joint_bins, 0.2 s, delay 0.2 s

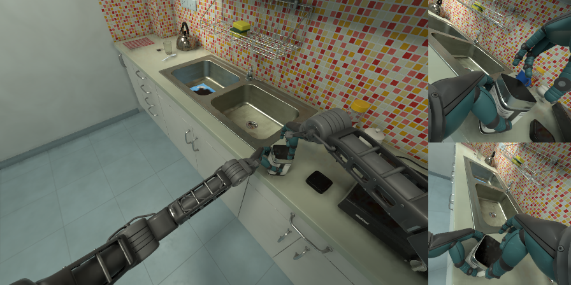R joints 91 12 -92 56 -102 54 -156, 725 -3 152, 0 0 -100, 90 43 0, 64, tips 15 -3 124, 21 94 125, 4 57 126, -12 91 122. L joints 32 9 -32 76 17 -29 82, 722 5 53, 39 -82 -42, -90 -43 0, 69, tips 15 -6 125, 21 -89 125, 4 -89 125, -13 -90 121. Torso joints 337. Camera 230 36 639, 59 31 -75, 46 -89 0

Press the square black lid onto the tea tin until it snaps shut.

128 128 128 128 128 128 128 118 128 136 129 128 122 129 128 127 127 128 125 128 128 128 128 128 128 128 128 142 128 129 128 128 128 128 128 128 128 128 128 128 128
